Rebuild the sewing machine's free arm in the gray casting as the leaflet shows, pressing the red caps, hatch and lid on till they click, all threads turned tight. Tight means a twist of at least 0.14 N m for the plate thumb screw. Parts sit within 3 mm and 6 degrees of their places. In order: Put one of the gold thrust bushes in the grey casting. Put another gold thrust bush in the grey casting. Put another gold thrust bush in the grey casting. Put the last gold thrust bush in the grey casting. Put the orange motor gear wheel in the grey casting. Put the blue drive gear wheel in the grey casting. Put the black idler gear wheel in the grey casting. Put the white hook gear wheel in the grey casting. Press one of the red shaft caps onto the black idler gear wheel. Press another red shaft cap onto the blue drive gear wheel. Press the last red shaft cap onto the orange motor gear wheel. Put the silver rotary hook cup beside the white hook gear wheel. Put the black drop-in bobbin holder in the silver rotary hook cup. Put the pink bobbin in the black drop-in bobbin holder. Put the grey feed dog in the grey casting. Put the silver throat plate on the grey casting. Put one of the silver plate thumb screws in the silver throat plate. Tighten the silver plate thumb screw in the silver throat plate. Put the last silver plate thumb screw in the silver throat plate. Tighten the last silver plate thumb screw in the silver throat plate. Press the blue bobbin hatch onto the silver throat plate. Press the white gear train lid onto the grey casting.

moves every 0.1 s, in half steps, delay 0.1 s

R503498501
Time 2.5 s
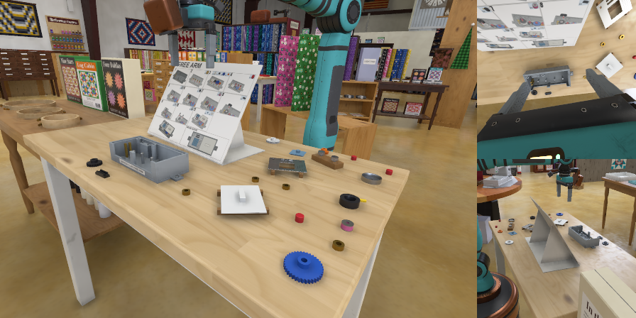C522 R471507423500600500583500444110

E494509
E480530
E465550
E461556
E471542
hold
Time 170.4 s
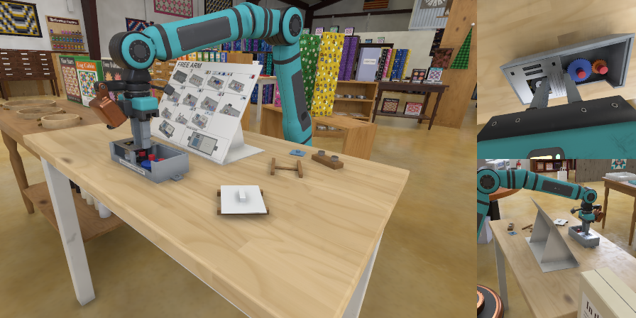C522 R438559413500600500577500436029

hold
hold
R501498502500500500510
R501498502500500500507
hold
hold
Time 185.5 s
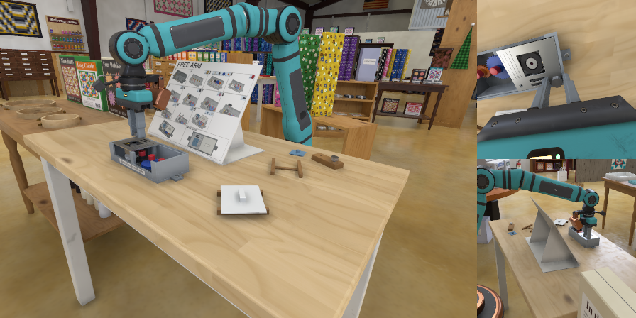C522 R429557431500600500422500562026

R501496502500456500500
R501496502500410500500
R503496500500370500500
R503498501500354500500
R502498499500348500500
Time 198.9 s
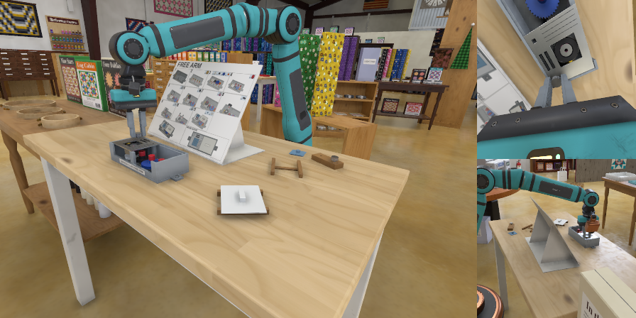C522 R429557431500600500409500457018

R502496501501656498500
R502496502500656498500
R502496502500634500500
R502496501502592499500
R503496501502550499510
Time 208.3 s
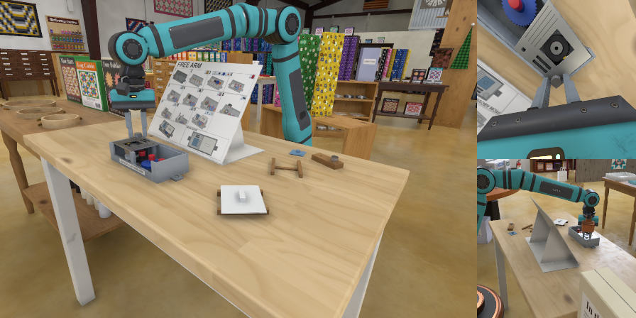C522 R429557431501600500410501457026

R503496500499346502500
R503498500499346501500
R503498501498346501500
R503498501501346502500
R502496502500344502500
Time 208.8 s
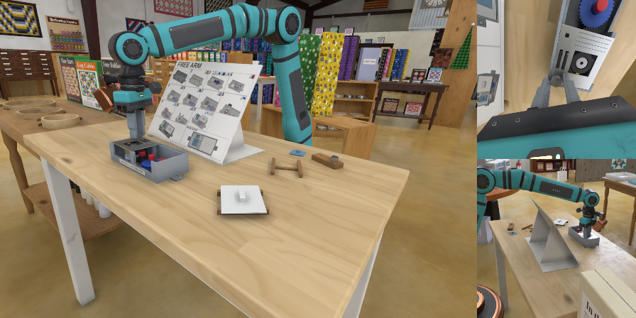C522 R429557431501600500487500401026

R502496500500344502500
R502496501500344500500
R502496501498346499500
R503498500500346500500
R503498500500346500500
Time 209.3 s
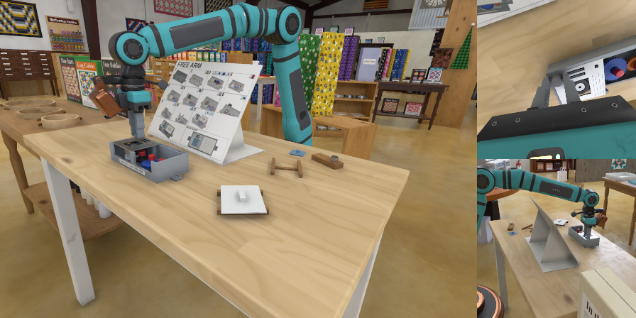C522 R429557431500600500577500436026

R503498501498346501500
R503496501500346500500
R502496502500346500500
R502496500500350500500
R502498501500386500500
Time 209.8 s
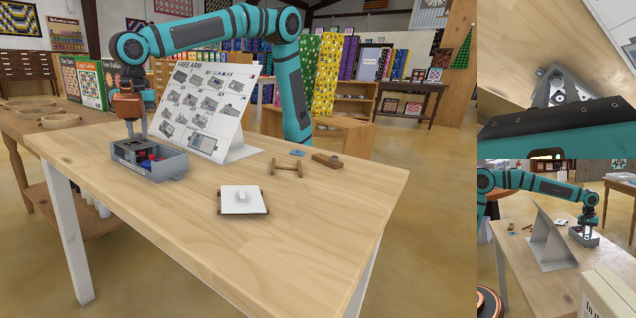C522 R429557431500600500596500530026

R503498499500430500474
R503498500500468500500
hold
hold
hold
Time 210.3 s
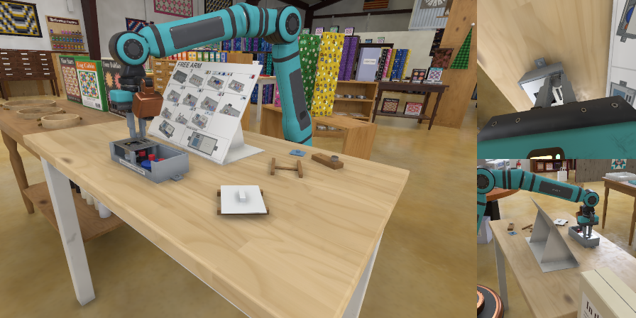C522 R429557431500600500569500572018

hold
R503496500500544500500
R503498500500588500500
R503498500500628500500
R503498500500646500500
R503498499500652500500
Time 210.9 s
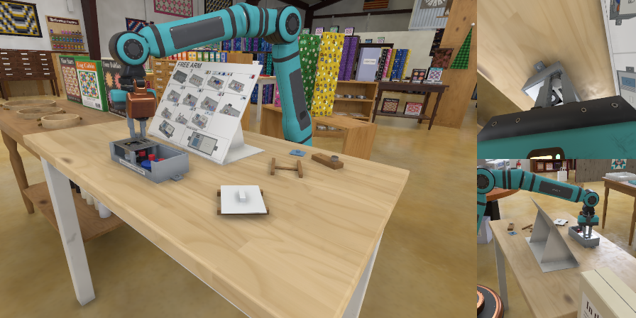C522 R429557431500600500588500547018

R502498501500654500500
R502498500500654500500
R502498500500656500500
R502498499500656500500
R502498499500656500500
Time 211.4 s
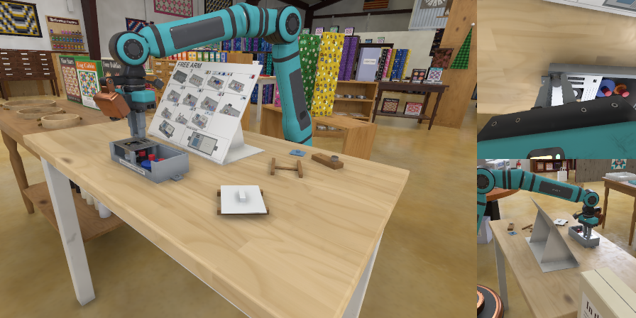C522 R429557431500600500588500452018

R502498499500654500500
R500498500500654500500
R502498501500654500500
R502498501500654500500
R500498500500654500500
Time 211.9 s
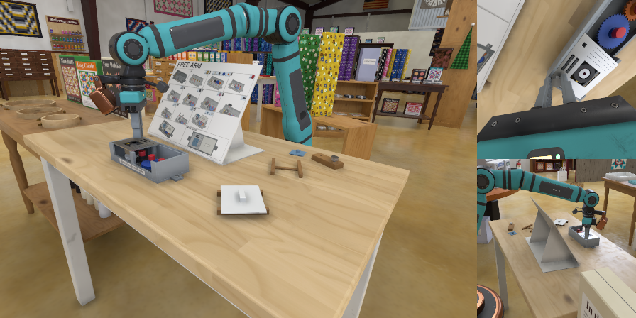C522 R429557431500600500497500400018

R500498500500656500500
R501498502500656500500
R503498501502656499500
R503498500501656499500
R503496500501656498500
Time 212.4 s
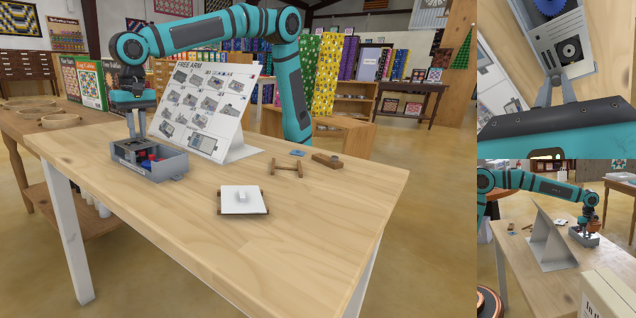C522 R429557431500600499420500440019

R502496501500656500500
R502496500500656500500
R502496500502650500500
R502498500502616500500
R502498499500572500500
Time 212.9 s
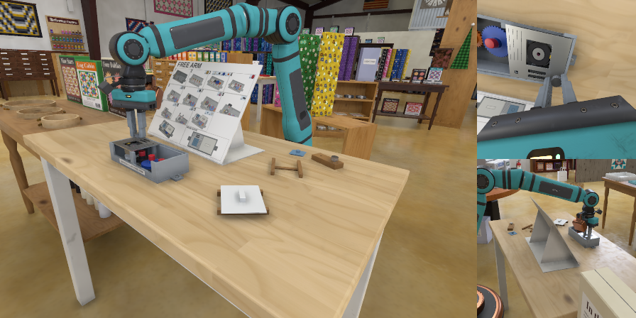C522 R429557431500600500406500535019

R503498501500534500500
hold
hold
hold
hold
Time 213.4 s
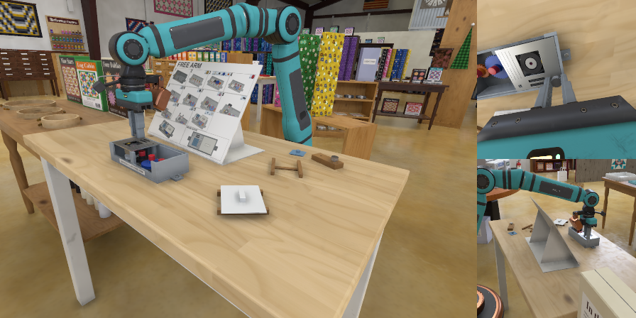C522 R429557431500600500422500562018

R501498502500502500510
R501498502500502500508
hold
R503496500
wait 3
R503476500500496500500
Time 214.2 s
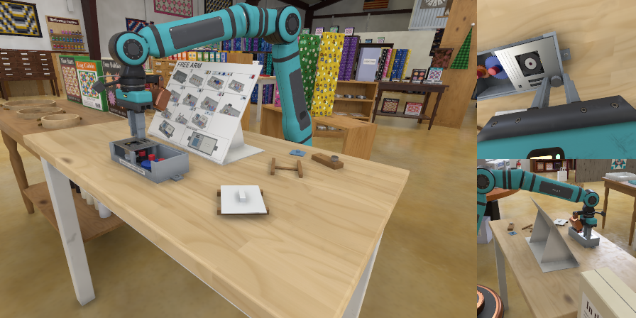C522 R429557431500600500422500563026

R507454499500490500500
R525418493500470500500
R550396483500448500500
R589394469500426500500
R624412459500410500508
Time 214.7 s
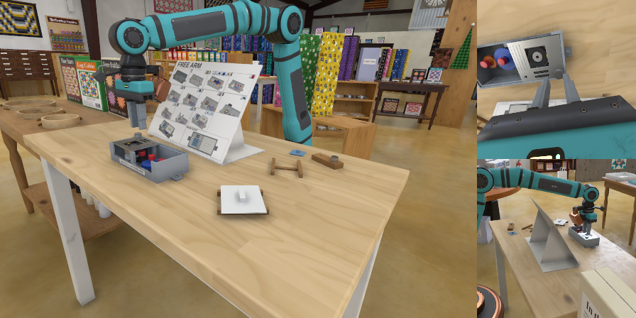C522 R431548430500600500416500554026

R647438450498396501500
R661462445498386501500
R664482445500380500500
R665494445500376500500
R661504450500374500500
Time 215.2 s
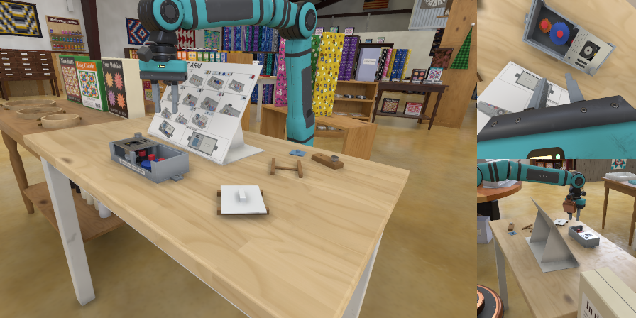C522 R457537421500600500400500491034

R660508454498372500500
R657510462498372499500
R655514468498372499500
R655516475499372499500
R655520482499372498500
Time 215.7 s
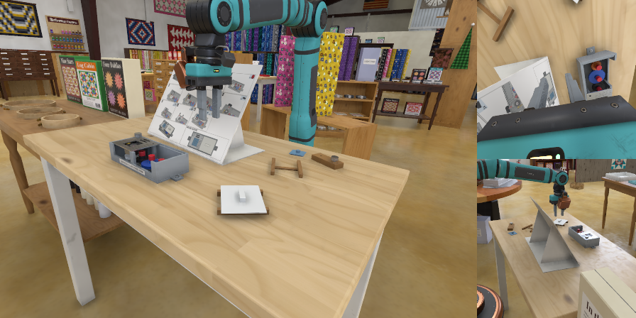C522 R486538413500600500439500421034

R655522490499372498500
R657526498500372500500
R659530508500374500500
R660532514500374500500
R662536523498374498500
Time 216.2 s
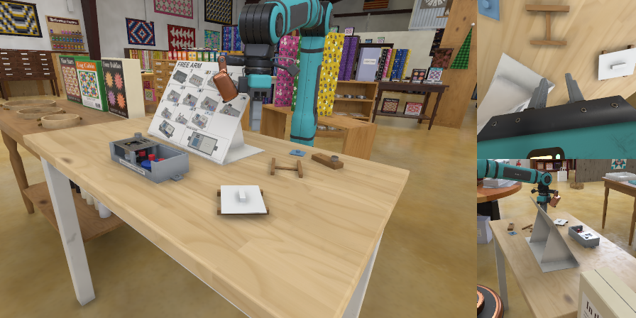C522 R515543410500600500518500402034

R666538529499374497500
R669540534499378497500
R669542534498384499500
R665542536499394499500
R658540534499406498500
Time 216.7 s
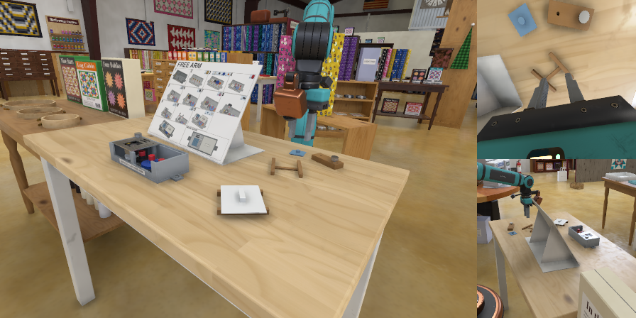C522 R546550415499600500583501445034

R632532530499426498500
R602524523499446498500
R565514514500468498500
hold
hold
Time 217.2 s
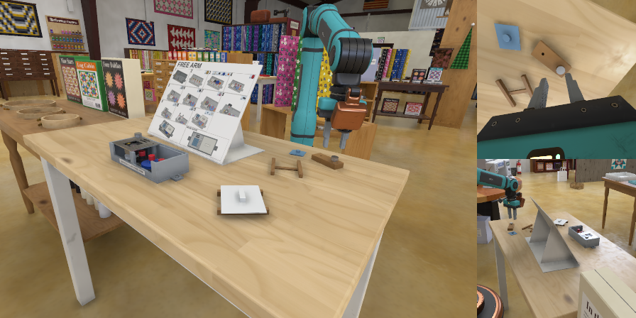C522 R570557420499600500599501490034

hold
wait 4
R498498502
hold
hold
R498512506
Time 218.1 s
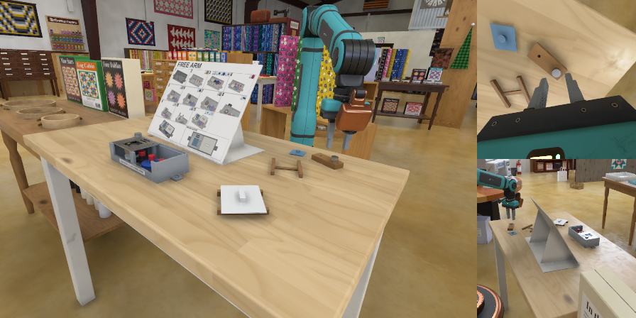C522 R571557420500600500600500492034

R501526508
R501540508
R500544504
R500538502
R500528502
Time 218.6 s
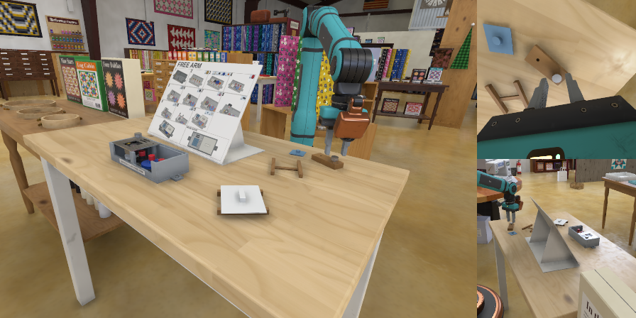C522 R571563421500600500600500492034

R500518502
hold
hold
hold
R500498502500500500466
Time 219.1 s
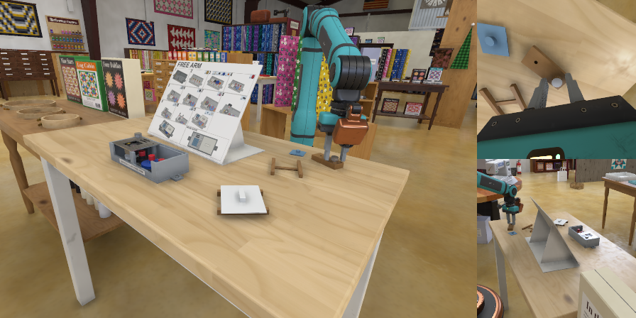C522 R571566421500600500600500492034

hold
hold
hold
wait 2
R498480502500498500500
R494466500500496500500
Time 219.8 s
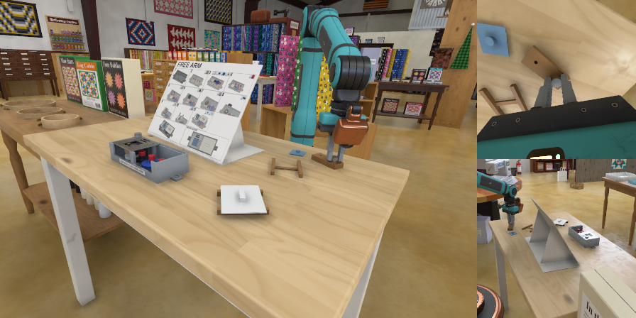C522 R571566421500600500600500492018

R467450489500484500500
R436446473500470500500
R395450454500452500500
R365458442500436500500
R344466439500422500500
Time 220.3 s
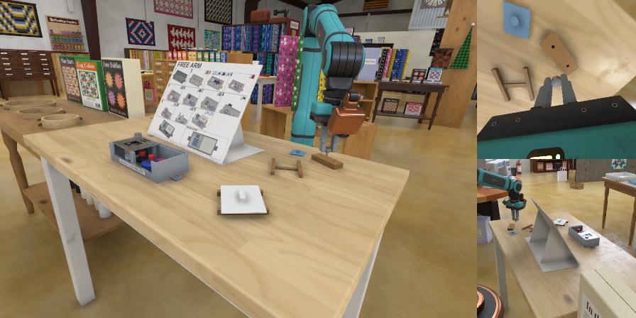C522 R562558416501600500600499508018

R334470443500410502500
R326472454500402502500
R321472466499398502500
R318474483499394502500
R317476497499392502500
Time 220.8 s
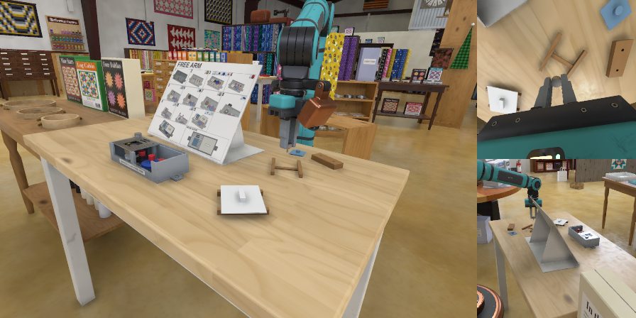C522 R531553406501600500578499562018

R316480511499390501500
R318484521500390503500
R317490527499392503500
R318496532499396503500
R319502536501402502500
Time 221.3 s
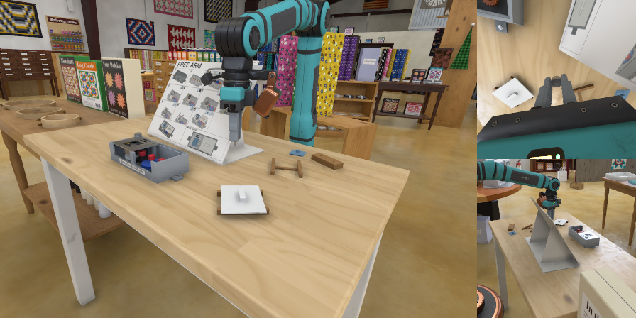C522 R497550408501600500519500598018

R320506539500406502500
R320510540500414502500
R324512541500426502500
R334510538500448502500
R354510536501468503500
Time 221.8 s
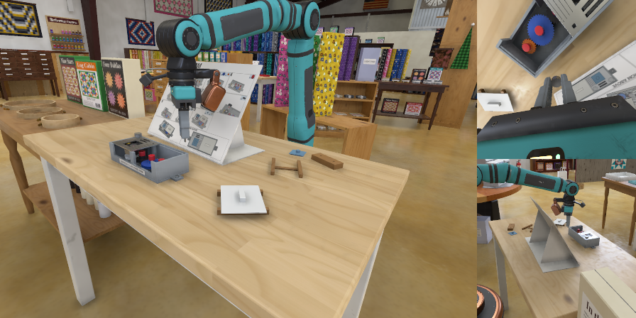C522 R460551416502600500460501592018

R385508529
R416506522
R448502514
hold
hold
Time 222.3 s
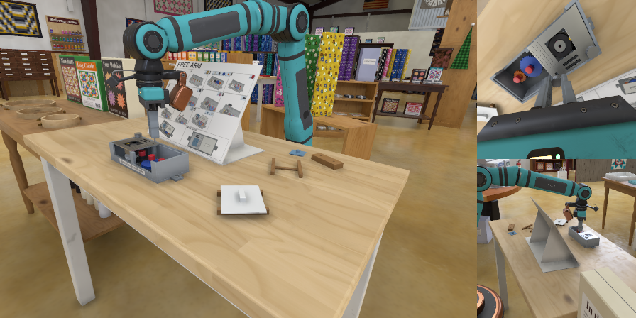C522 R444553420501600500454500589018

hold
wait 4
R504496500
hold
hold
R504500497
